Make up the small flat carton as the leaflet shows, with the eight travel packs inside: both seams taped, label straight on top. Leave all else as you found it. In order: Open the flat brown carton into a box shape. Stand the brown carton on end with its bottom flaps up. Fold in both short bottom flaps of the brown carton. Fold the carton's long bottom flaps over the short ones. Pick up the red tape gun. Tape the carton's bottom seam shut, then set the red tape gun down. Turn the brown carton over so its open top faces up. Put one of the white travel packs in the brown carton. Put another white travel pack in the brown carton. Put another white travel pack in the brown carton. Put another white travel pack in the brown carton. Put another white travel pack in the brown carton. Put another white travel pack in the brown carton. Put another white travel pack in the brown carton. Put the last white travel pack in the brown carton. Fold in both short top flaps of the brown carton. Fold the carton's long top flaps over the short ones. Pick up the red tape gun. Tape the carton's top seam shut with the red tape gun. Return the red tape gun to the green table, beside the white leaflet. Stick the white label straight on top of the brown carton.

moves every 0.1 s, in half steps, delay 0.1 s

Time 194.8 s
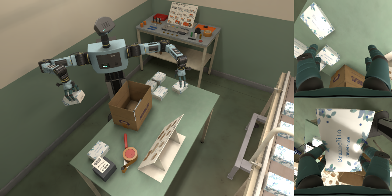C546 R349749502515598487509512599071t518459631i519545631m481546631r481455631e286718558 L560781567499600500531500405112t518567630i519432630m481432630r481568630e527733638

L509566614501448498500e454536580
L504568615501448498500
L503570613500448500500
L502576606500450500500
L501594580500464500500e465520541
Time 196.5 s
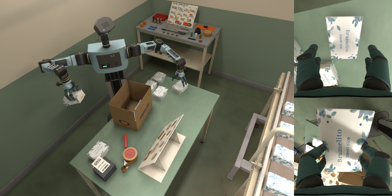C546 R349749502515598487509512599070t518459631i519545631m481546631r481455631e286718558 L562810597500600500572500430112t518567630i519432630m481432630r481568630e514741655

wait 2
L498532499
L498562499500498500500e510510485
L501582498e512514479
L501582498t501494501i500506501m500506501r500495501e509516482
L500562500498498499500t501488501i500512501m500512501r500489501
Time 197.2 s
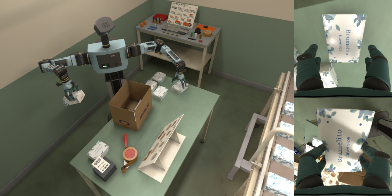C546 R349749502515598486509512599070t518459631i519545631m481546631r481455631e286718558 L562817597500600501572501431112t518567630i519432630m481432630r481568630e516742654

L499538502t500487501i500512501m500512501r500489501
Lt500489500i500512500m500512500r500487500
Lt500489500i500511500m500511500r500488500
Lt500489500i500511500m500511500r500488500
Lt500499500i500502500m500503500r500497500
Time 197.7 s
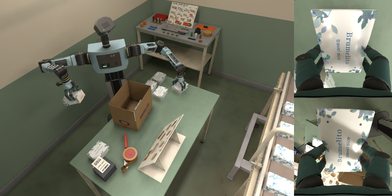C546 R349749502515598487509512599070t518459631i519545631m481546631r481455631e286718558 L562826597500600500573500431086t519550631i519448631m481448631r481552631e516744652

L499498502t500495500i500509501m500509501r500491501
Lt500491500i500515501m500515501r500485501
Lt500489500i500517500m500517500r500482500
Lt500490500i500515500m500515500r500484500
Lt500490500i500514499m500515499r500485499
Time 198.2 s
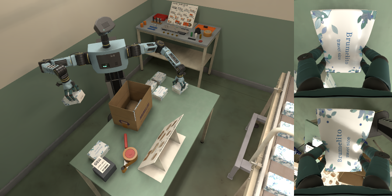C546 R349749502515598487509512599070t518459631i519545631m481546631r481455631e286718558 L563825597500600500573500432072t519545631i519456632m481455632r481545631e516744652

Lt500490500i500514499m500515499r500485499
L497498501i500511499m500512499r500487499
L497496501t500493499i500508499m500509499r500490499
L499488502t500495500i500506500m500506500r500493500
L499476502t500496500i500505500m500505500r500494500
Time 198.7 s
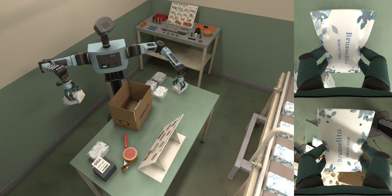C546 R349749502515598487509512599070t518459631i519545631m481546631r481455631e286718558 L562825597500600500573500432063t518540631i519461631m481460631r481540631e516743652

L499450502t500497500i500504500m500504500r500495500
L497422501t500497500r500496500e493486514
L490398497i500504500m500504500e489488517
L479382488502498501500t500497500r500496500e489488517
L456382472i500504500e495488511
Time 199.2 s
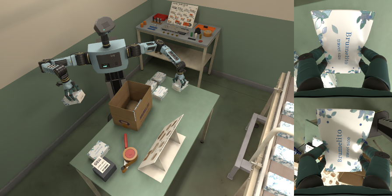C546 R349749502515598487509512599070t518459631i519545631m481546631r481455631e286718558 L562815596500600500573500432066t518540631i519458632m481458631r481542631e515742654

L435390455503496504500t500498500m500505500e502492501
L417400442503494504500
L407406435503494504500m500505500
L403408430503492504500r500496500
L401410429503494504500i500504500
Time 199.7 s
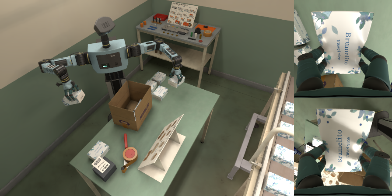C546 R349749502515598487509512599070t518459631i519545631m481546631r481455631e286718558 L550794588499600501575501434068t518541631i519457631m481457631r481543631e515740655

L401410429503494504500m500505500
L401410429502494505500
L400410431502494505500
L400410431502492505500
L398410430
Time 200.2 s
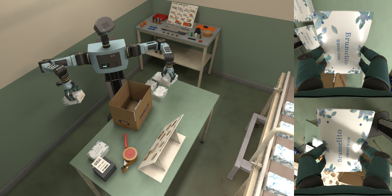C546 R349749502515598487509512599070t518459631i519545631m481546631r481455631e286718558 L530775572498600502578503438069t518541631i519456631m481457631r481543631e523734644

L398410430502492505500
L399410428
L401410429502492505500
L401410429
L398412430502492505500
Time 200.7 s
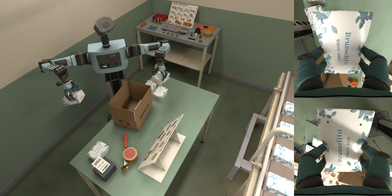C546 R349749502515598486509512599070t518459631i519545631m481546631r481455631e286718558 L511757558496600503581505442069t518541631i519456631m481457631r481543631e531726624

L392416434
L388424438500492504500e494432386
L378438445500492504500
L370456452500492504500
L365480458502490505500
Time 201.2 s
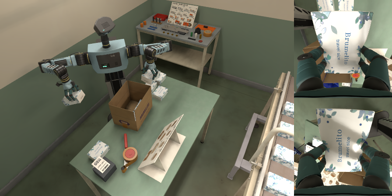C546 R349749502515598486509512599070t518459631i519545631m481546631r481455631e286718558 L492744546494600504583507445069t518541631i519456631m481457631r481543631e531716606

L363504462504488506500
L365528463504486506500
L366546464503484508500
L366556464503484508500e452482407
L374556467503484508500e447486412
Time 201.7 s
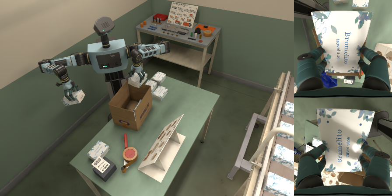C546 R349749502515598487509512599070t518459631i519545631m481546631r481455631e286718558 L463746537491599506588511453069t518541631i519456631m481457631r481543631e522707582

L406542478e459488438
L445524489e477498464
Le491500487
L495502502498498504500
hold
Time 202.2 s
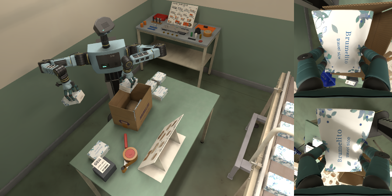C546 R349749502515598487509512599070t518459631i519545631m481546631r481455631e286718558 L448752533488599506590513459069t518541631i519456631m481457631r481543631e517706574

L501500503
hold
hold
hold
hold
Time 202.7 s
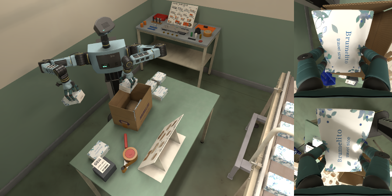C546 R349749502515598487509512599070t518459631i519545631m481546631r481455631e286719558 L448752533487599506590514459069t518541631i519456631m481457631r481543631e517706574

L501542507
L498588513
L497626516
L496638518
L496642518
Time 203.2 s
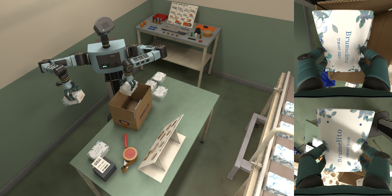C546 R349749502515598487509512599070t518459631i519545631m481546631r481455631e286719558 L448763534487599506590514459069t518541631i519456631m481457631r481543631e518710574

L495642520e500550487
L495642520e498550486
L493638519e492548480
L493630519
L494622517
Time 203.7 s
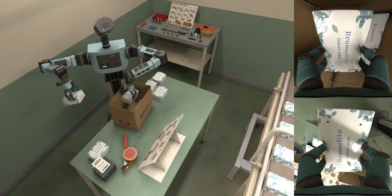C546 R349749502515598487509512599070t518459631i519545631m481546631r481455631e286718558 L447794537487599507590514459069t518541631i519456631m481457631r481543631e518722570

L492612516
L494604513
L496592509
L498582508m500504500
L500562504t500502500i500501500m500500501r500500501
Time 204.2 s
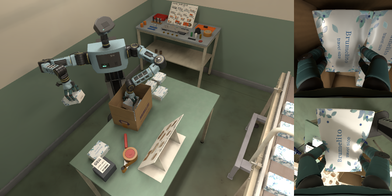C546 R349749502515598487509512599070t518459631i519545631m481546631r481455631e286718558 L445814539487599507590514459069t518541631i519456631m481457631r481543631e516730568

L501542503t500510500i500492500m500492500r500508500
L502522501t500515500i500487500m500487500r500513500
L504508500t500513499i500488499m500488499r500512499
L504500500t500508500i500490499m500490499
L504494500t500503500i500491499m500491499
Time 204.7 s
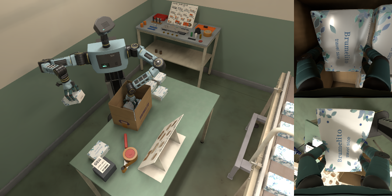C546 R349749502515598487509512599070t518459631i519545631m481546631r481455631e286718558 L446822539487599506590514459094t518557631i519446632m481446632r481556631e514734567

L504478502i500492499m500492498r500501500e501482498
L504458502e507474504
L507432499r500501500
L512406495t501501500
L512384488499502497500t500498500i500503500m500504501r500496501
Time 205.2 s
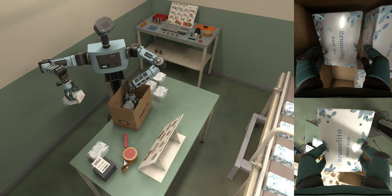C546 R349749502515598487509512599070t518459631i519545631m481546631r481455631e286719558 L447817539487599506590514459101t518558631i519440631m481440631r481557631e516731568

L511370483497502492500t500494501i500511502m500512503r500489502
L508360479496500489500t500490501i500517503m500518503r500484502
L504356478496500489500t500502499i500500499m500500499r500504499e495432502
L502354477496500489500t500505499m500494498
L502354477496500489500i500492498
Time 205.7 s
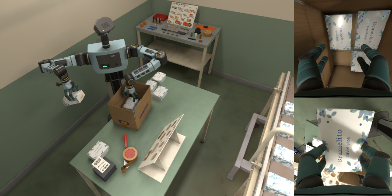C546 R349749502515598487509512599070t518459631i519545631m481546631r481455631e286718558 L449790534492600503591509459089t519553632i519448632m481449632r481550633e518717571

L506358478497500488500r500505499
L516366481495504488500m500498500
L538386485493514492500
L563410493489528495500
L589434499487538498500
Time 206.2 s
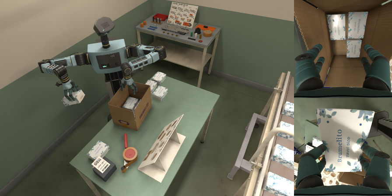C546 R349749502515598487509512599070t518459631i519545631m481546631r481455631e286718558 L452764530498600499589501455098t519557631i519442631m481442631r481557631e518708574

L608452506485544499500
L618462509485548499500
L622466511485550499500
L623466509485550499500
L623468509485550499500
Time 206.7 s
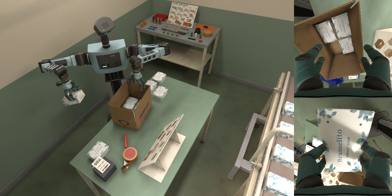C546 R349749502515598487509512599070t518459631i519545631m481546631r481455631e286718558 L470755530496599491574496433099t519557631i519442631m481442631r481557631e526712588

L621468508485548499500
L615470510485546499500
L585478508489534499500
L550488507
L522494504
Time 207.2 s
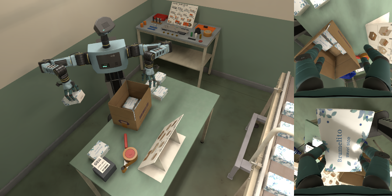C546 R349749502515598487509512599070t518459631i519545631m481546631r481455631e286718558 L492749531491598482550489414099t519557631i519442631m481442631r481557631e531718606

hold
hold
hold
hold
B500499503
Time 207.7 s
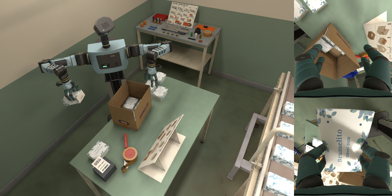C546 R349749502515598487509512599070t518459631i519545631m481546631r481455631e286718558 L495749531491598482546488412099t519557631i519442631m481442631r481557631e531719607

B501495511
B502489523
B503483534
B504479544
B505475553
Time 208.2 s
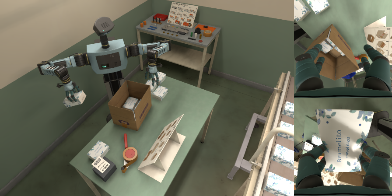C546 R353749498516598487503512599070t518459631i519545631m481546631r481455631e286718549 L497749536492598481552488415099t519557631i519442631m481442631r481557631e528719614

B506471562
B507467569
B508465574
B508464577
B508463578
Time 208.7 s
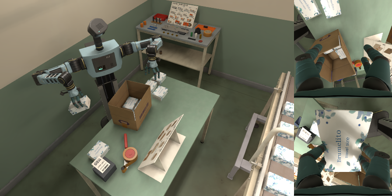C546 R368749482518598492480512597070t518459631i519545631m481546631r481455631e291718517 L498749553497598480570488430099t519557631i519442631m481442631r481557631e510719636

B508463578
B508464577
B508466574
B508468569
B506471562
